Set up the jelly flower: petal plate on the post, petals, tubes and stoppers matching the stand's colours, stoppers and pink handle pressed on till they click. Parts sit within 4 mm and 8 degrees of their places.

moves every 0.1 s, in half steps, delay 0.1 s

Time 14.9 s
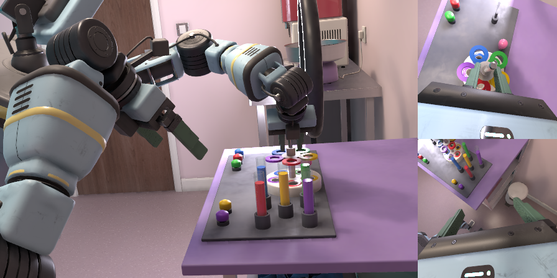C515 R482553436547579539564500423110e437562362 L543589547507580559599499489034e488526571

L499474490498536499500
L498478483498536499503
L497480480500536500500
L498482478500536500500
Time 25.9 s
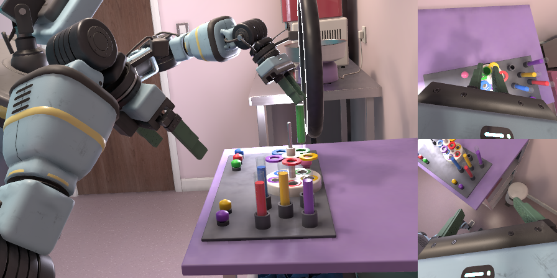C515 R482553436547579539564500423110e436562362 L552564553551580469449500414021e461529614

L494524499
L496524500
L498530499
L500536500501500498500
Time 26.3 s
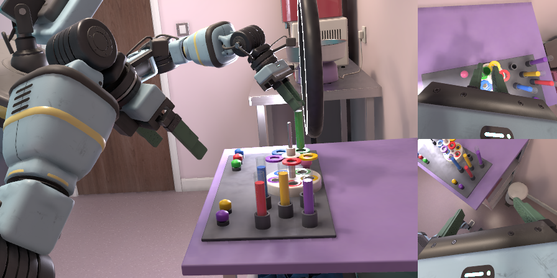C515 R482553436547579539564500423110e436562362 L551569552552580470449501414021e461532616

L499550502
L500556500
L500552500
L500542500e503508499
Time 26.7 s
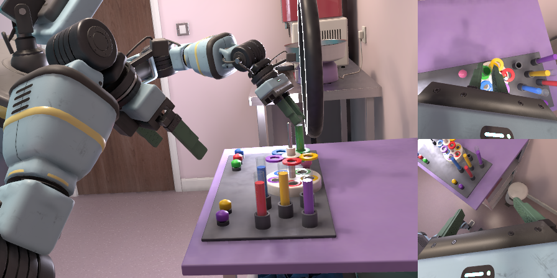C515 R482553436547579539564500423110e436562362 L551580552552580470449502414021e461535616

L500536500e504502497
L500528500
L499516502502500501500
L499506502
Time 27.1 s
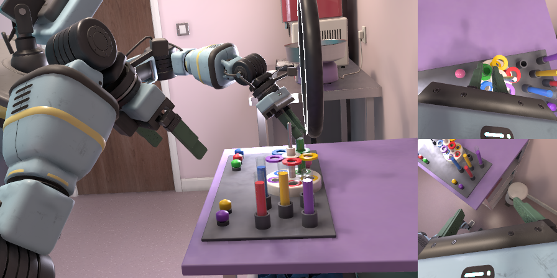C515 R482553436547579539564500423110e437562362 L551587552552580470448501414021e461536616

hold
hold
L500500500500500500510
hold
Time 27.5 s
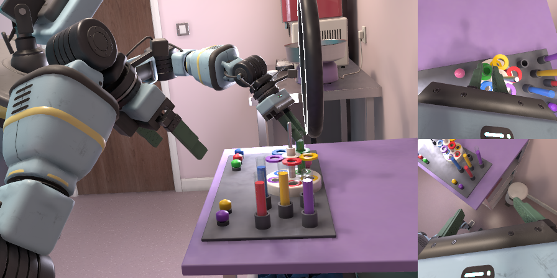C515 R482553436547579539564500423110e436562362 L551587552552580470448501414022e461536616

hold
hold
L500500500
hold
